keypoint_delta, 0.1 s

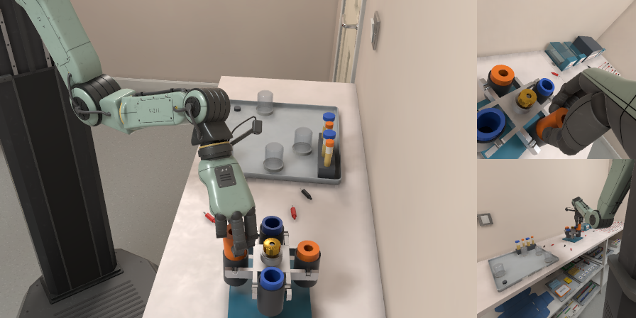R 0 721 739, 2 100 -2, 29 -3 -96, 28, tips 22 32 148, 30 76 148, 7 82 148, -13 51 68. Base. Camera 883, 0 58 81, 100 0 0

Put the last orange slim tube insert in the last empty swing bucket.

R498530500501499489492501517t502543482i498484494m500477491r500500500 B500500500
